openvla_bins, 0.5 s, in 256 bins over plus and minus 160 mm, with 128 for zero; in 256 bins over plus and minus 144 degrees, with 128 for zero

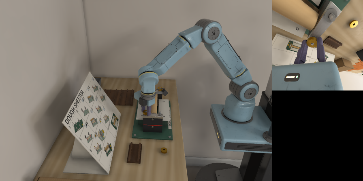R 57 105 1131, 2 87 50, 65 37 -66, 27. Base. Camera 783, -1 -87 -50

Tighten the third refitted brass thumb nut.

118 129 127 129 176 156 67 128 128 128
